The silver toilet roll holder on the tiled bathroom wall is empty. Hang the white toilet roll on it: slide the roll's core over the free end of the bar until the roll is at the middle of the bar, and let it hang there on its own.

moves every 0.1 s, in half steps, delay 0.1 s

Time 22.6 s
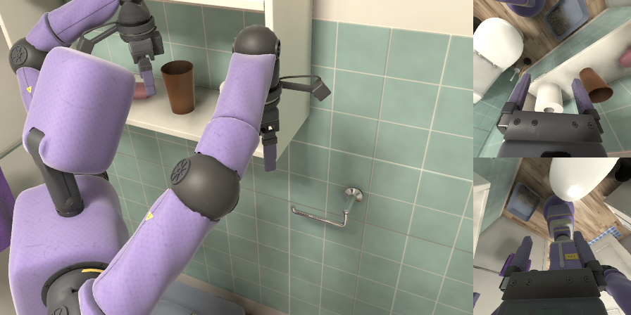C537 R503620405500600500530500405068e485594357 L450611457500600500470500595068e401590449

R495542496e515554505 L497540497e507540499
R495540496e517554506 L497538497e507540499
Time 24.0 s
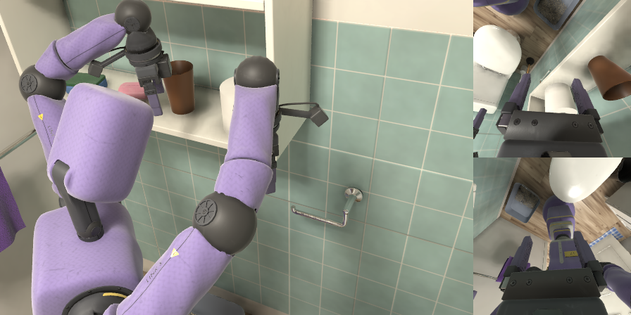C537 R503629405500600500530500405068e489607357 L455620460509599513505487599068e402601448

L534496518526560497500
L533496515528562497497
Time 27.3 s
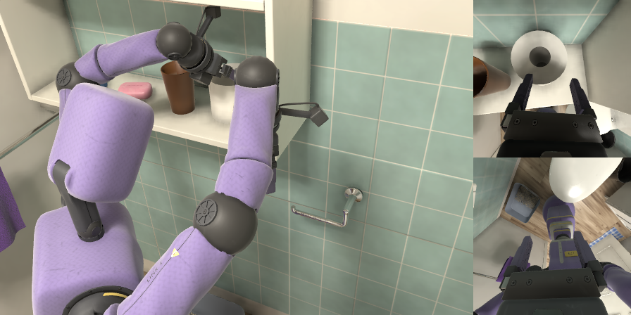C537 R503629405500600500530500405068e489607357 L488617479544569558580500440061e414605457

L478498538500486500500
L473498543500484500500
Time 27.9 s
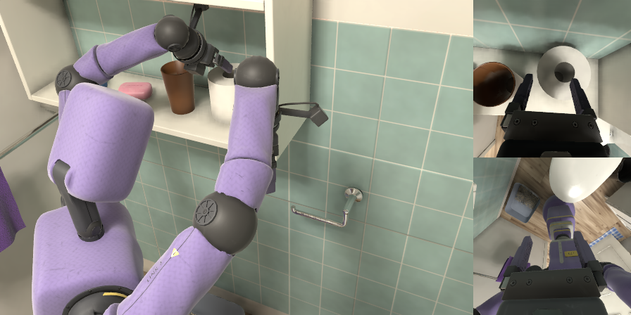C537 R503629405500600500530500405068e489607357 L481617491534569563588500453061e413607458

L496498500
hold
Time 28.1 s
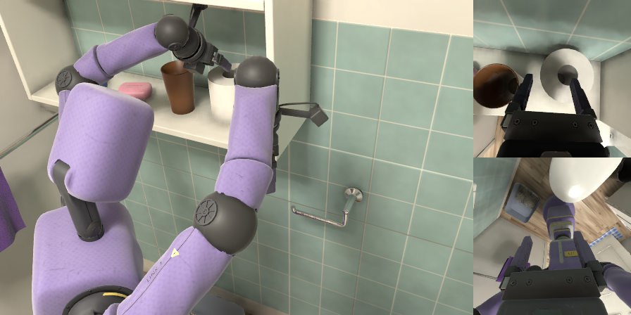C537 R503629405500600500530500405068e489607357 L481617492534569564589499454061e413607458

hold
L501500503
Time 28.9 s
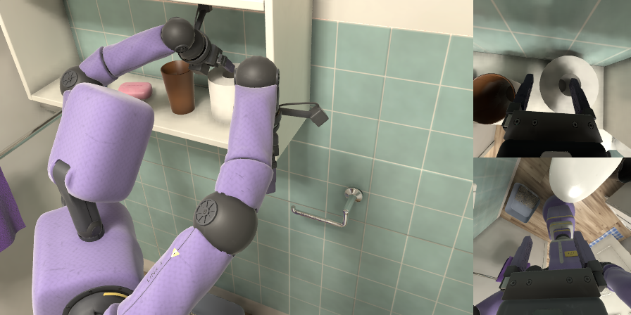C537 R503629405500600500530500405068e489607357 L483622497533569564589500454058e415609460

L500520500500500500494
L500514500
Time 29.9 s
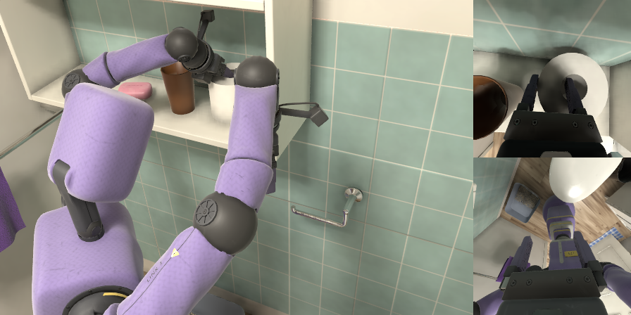C537 R503629405500600500530500405068e489607357 L484626498533570564589500454042e415611461

hold
hold
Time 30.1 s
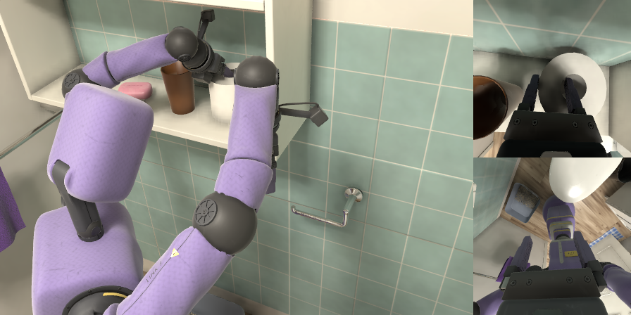C537 R503629405500600500530500405068e489607357 L484626498533570563589500454040e415611461

L497498497502500501505
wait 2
L498500499502500501490
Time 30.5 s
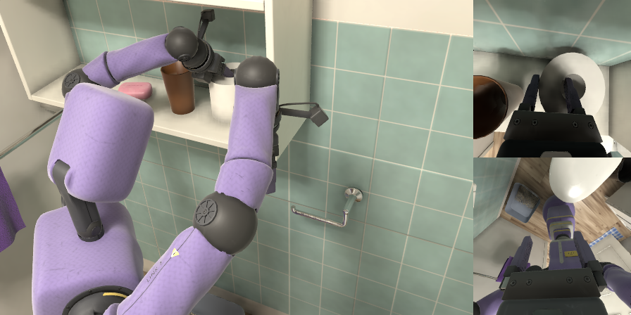C537 R503629405500600500530500405068e489607357 L484626498533570564589500454040e415611461

hold
hold
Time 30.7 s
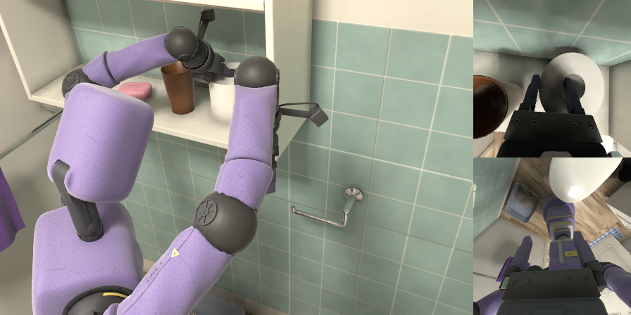C537 R503629405500600500530500405068e489607357 L484626498533570563589500454039e415611461

hold
L499500497502498501462
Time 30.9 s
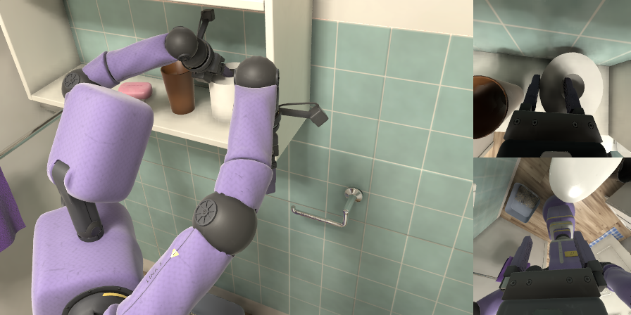C537 R503629405500600500530500405068e489607357 L484626498533570563589500454038e415611461

hold
hold
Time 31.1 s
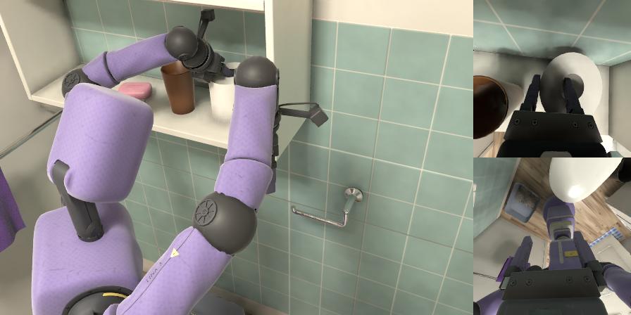C537 R503629405500600500530500405068e489607357 L484626498533570563589500454037e415610461

hold
hold
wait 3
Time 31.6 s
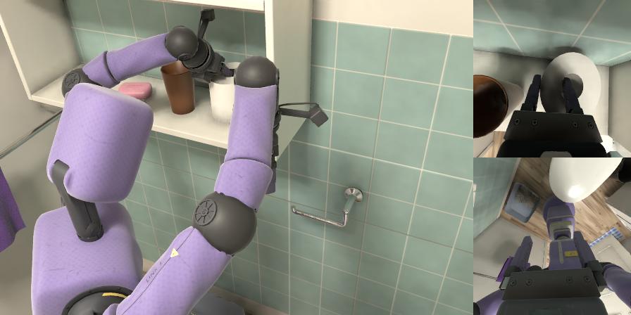C537 R503629405500600500530500405068e489607357 L484626498533570563589500454035e415610461

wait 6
L498500499503500499500
hold
hold
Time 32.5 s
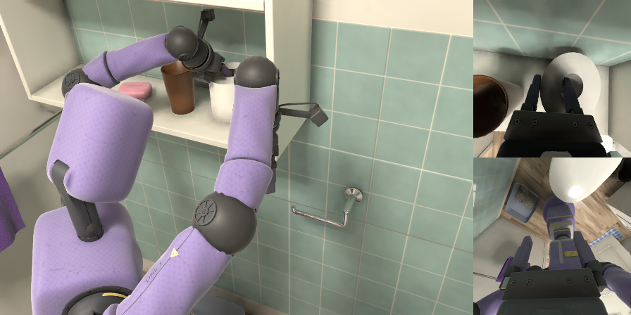C537 R503629405500600500530500405068e489607357 L484626498533570563589499454035e415611461

hold
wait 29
L497496497
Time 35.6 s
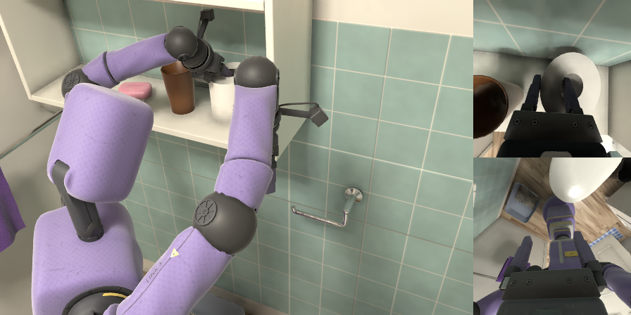C537 R503629405500600500530500405068e489607357 L484626498534570563589499454035e415611461

L496490494
L495480491502500501500
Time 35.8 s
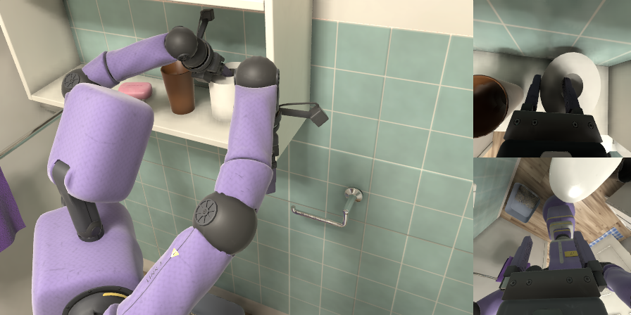C537 R503629405500600500530500405068e489607357 L483625497533570564589500454035e415610461

L493474490
L493476490
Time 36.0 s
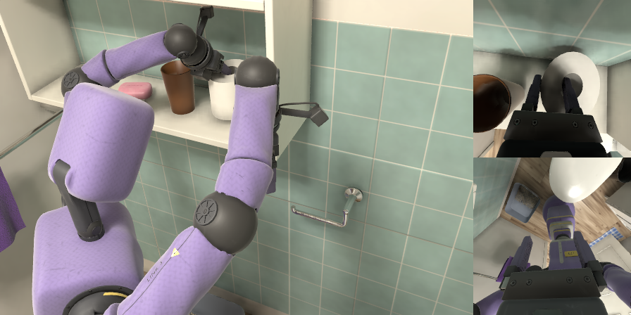C537 R503629405500600500530500405068e489607357 L483623497533569564589500454034e415609460

L495482491
hold
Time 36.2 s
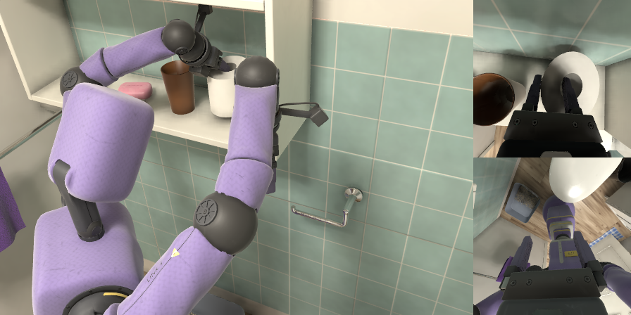C537 R503629405500600500530500405068e489607357 L483621496533569564589500454033e415608459

hold
hold
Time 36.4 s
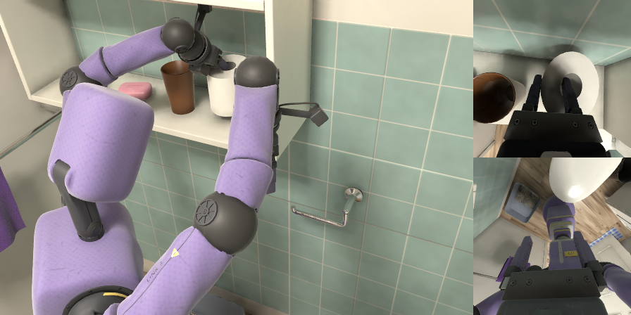C537 R503629405500600500530500405068e489607357 L483621496533569564589500454033e415608459

L497498483497504497500
L496498465492510494500
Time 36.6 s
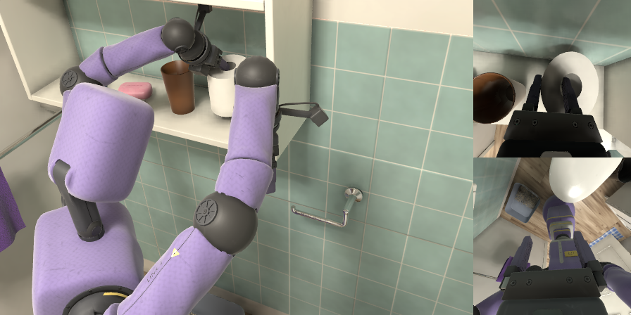C537 R503629405500600500530500405068e489607357 L483621495534570563588499453033e414608459

L494500442486518491500
L493502420480526486500
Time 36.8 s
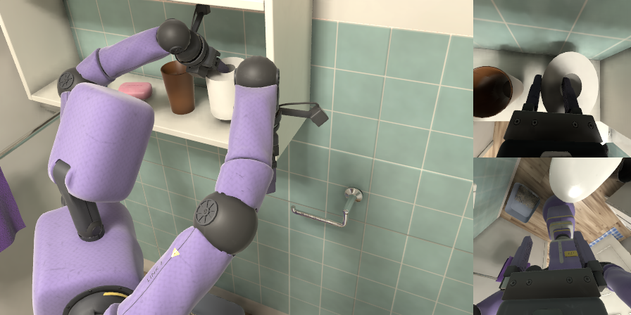C537 R503629405500600500530500405068e489607357 L483621491538571559586496449033e413609459

L494502409476530485500
L494504404474532484500
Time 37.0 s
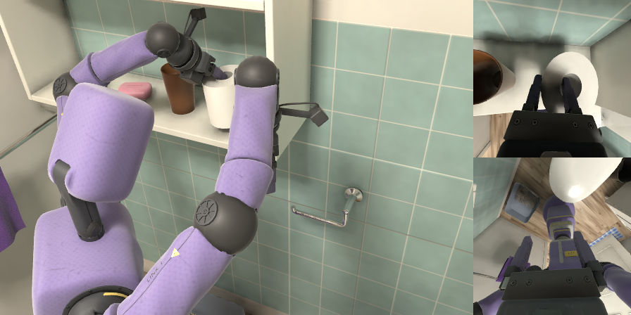C537 R503629405500600500530500405068e489607357 L482621482548572549580487441033e410612461

L493508402474532486500
L493512402473532487500
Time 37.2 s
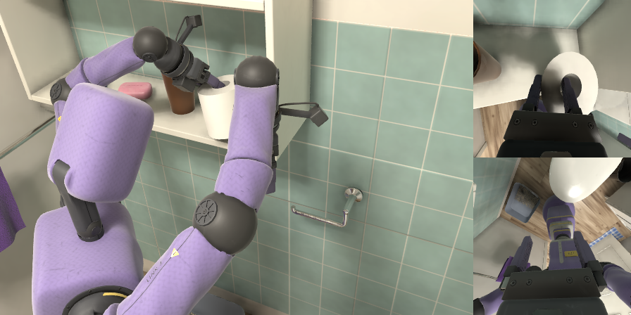C537 R503629405500600500530500405068e489607357 L481622469560573533569474432033e406617463

L493530406469534490500
L493548411465534495500
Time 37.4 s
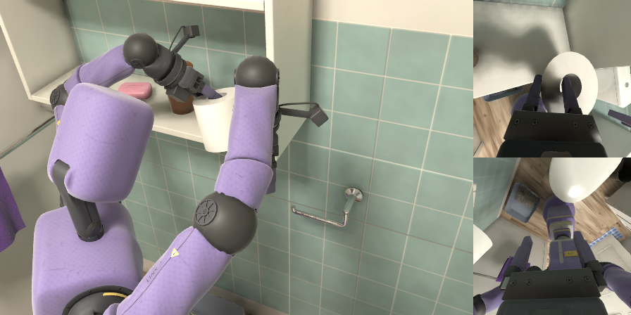C537 R503629405500600500530500405068e489607357 L481625459566573517559464428033e406622465

L492568417462534500500
L491580421459534503500
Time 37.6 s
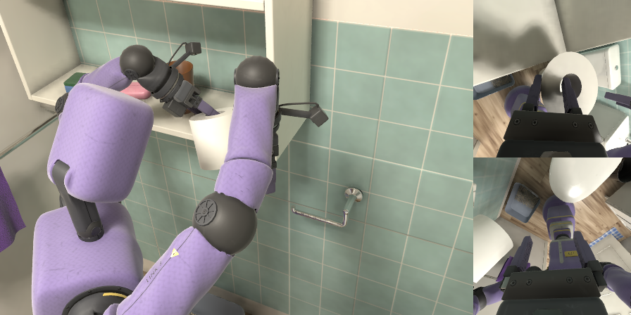C537 R503629405500600500530500405068e489607357 L480632450567574499550454427033e407630468

L491584421458534505500
L491584421458534505500
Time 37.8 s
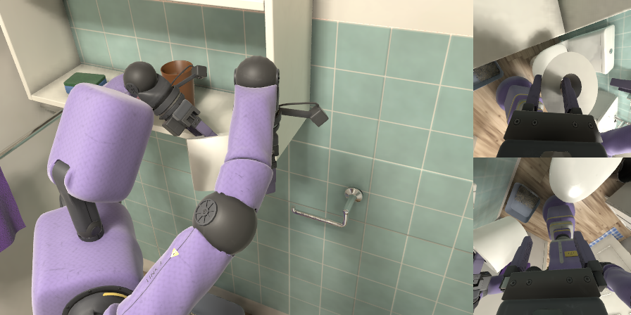C537 R503629405500600500530500405068e489607357 L479642442565573479541443429033e409642470

L491582421460534506500
L490580422460532506500e516610481
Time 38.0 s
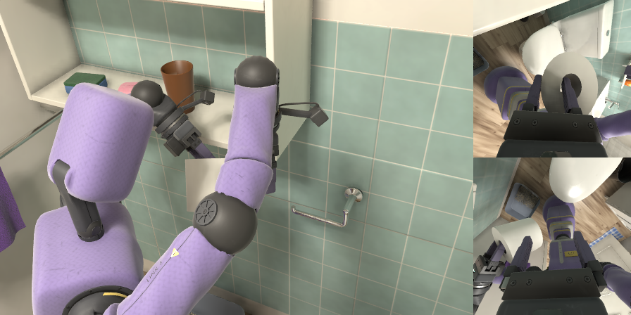C537 R503629405500600500530500405068e489607357 L479651434559570460534434433033e413655470

L489582433461526504500e501610465
L491582452466516502500
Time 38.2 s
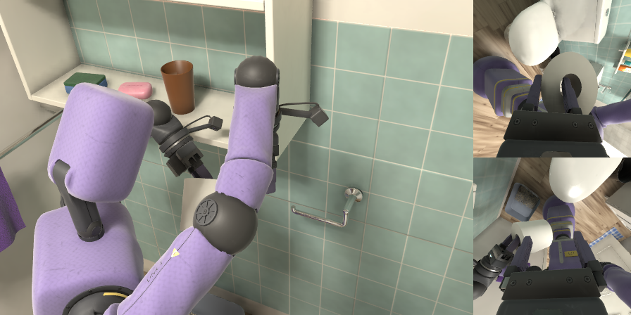C537 R503629405500600500530500405068e489607357 L478658428555565448529427438033e413661468

L500584487474496499500
L507586519480476500500
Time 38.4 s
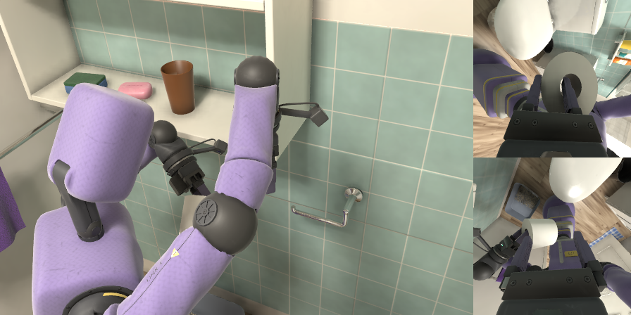C537 R503629405500600500530500405068e489607357 L478669425554557438528419449033e410678459

L511586543487460500500
L512588554491452500500
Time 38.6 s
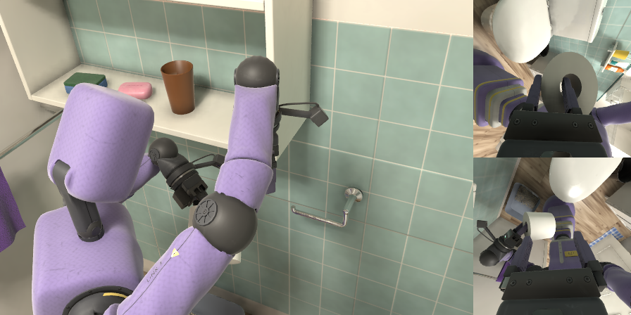C537 R503629405500600500530500405068e489607357 L480679429563554444534416458033e404686450

L512588561493448501500
L511588562493448501500
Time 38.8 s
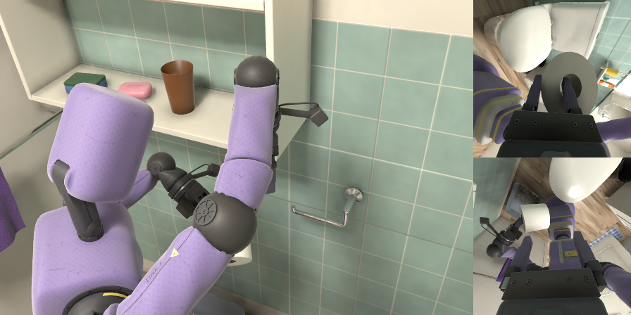C537 R503629405500600500530500405068e489607357 L481687434570552452540415466033e401688446

L513588563493448501500
L513590563493448501500
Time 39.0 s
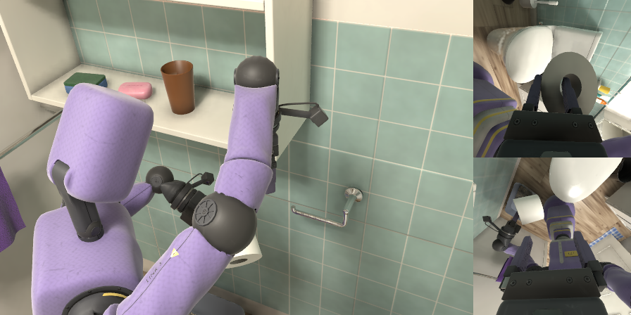C537 R503629405500600500530500405068e489607357 L483699443580551468547414480033e397693435

L511590562494448499500
L509588561492448498500
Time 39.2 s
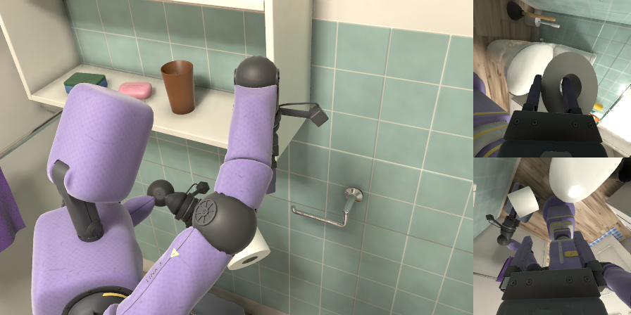C537 R503629405500600500530500405068e489607357 L484707448584551479549414488033e397694431

L508584559492450498500e531526453
L508576554494454499500e538524460
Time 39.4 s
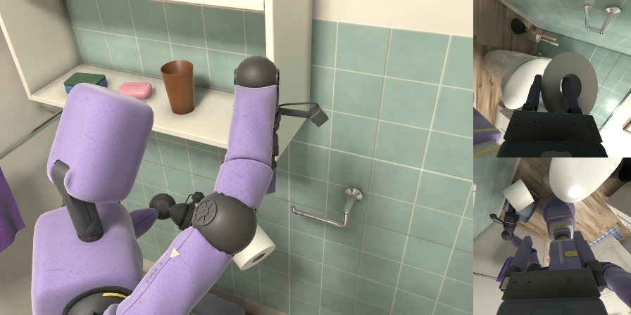C537 R503629405500600500530500405068e489607357 L485719457587549497549413504033e399698423

L505558542496464500500e534518474
L503536528497476501500
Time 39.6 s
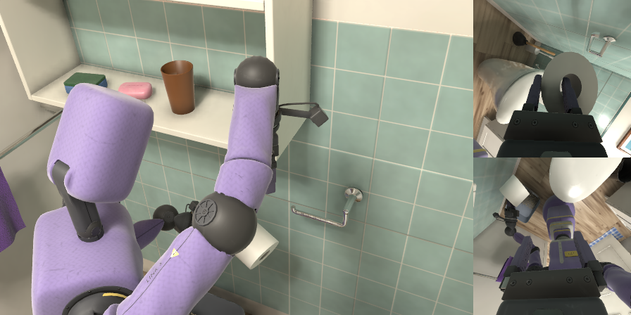C537 R503629405500600500530500405068e488607357 L486726461586550508548413513033e403700419

L500514513
hold
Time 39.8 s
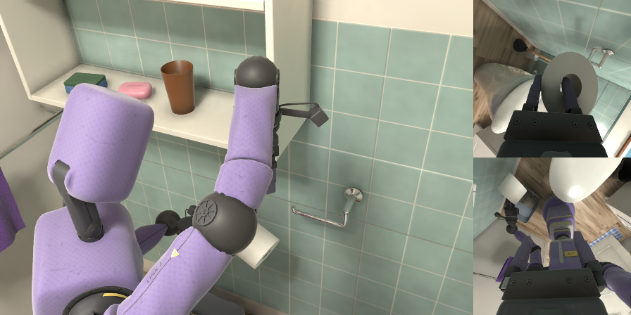C537 R503629405500600500530500405068e488607357 L486728463586550512548414515033e404701419

hold
L501498498
hold
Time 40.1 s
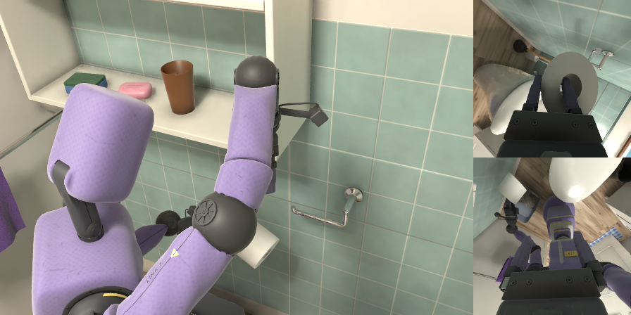C537 R503629405500600500530500405068e488607357 L486728463586550512548414515033e404701419

L500496500499498497500
L501490507497494497500
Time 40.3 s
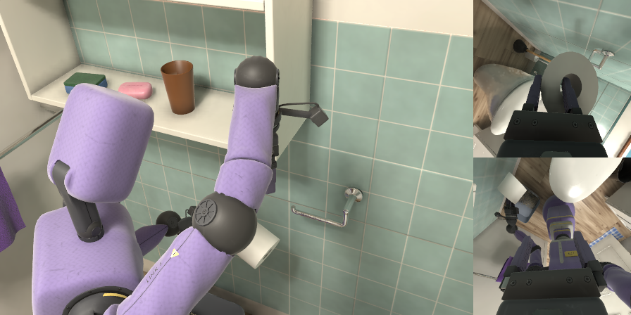C537 R503629405500600500530500405068e488607357 L486728463586550513548414516033e404701419

L502486514495490496500
L504482524493484492500
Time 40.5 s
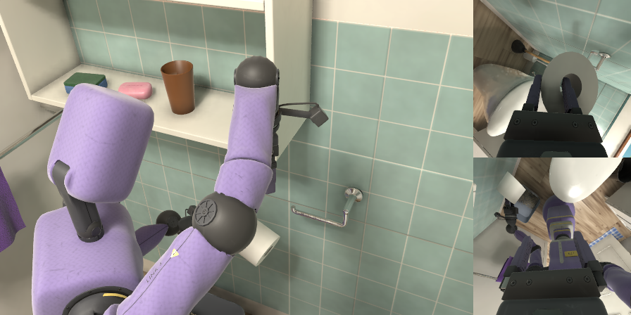C537 R503629405500600500530500405068e488607357 L486727465586549514547413518033e405701419

L506478529487478490500
L508480526484476486500
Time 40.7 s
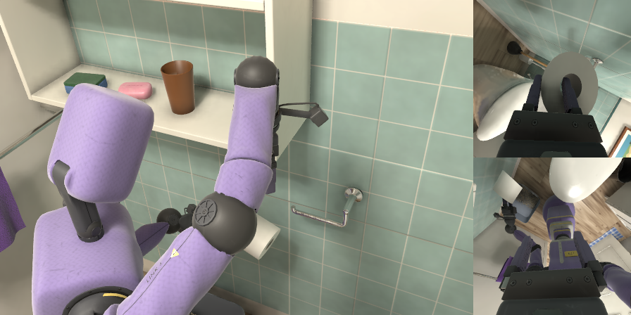C537 R503629405500600500530500405068e488607357 L487725469586547520541413527033e407702418

L506486520483476485500
L505488518481476484500
